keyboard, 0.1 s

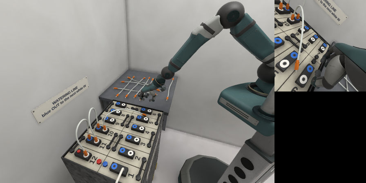R 60 520 691, 1 100 -5, -95 2 31, 16, tips 17 26 106, 17 69 108, 6 44 75. Base. Camera 1479, 0 54 84, 100 1 0

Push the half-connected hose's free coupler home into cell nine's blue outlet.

> f4 s2 k2 e2
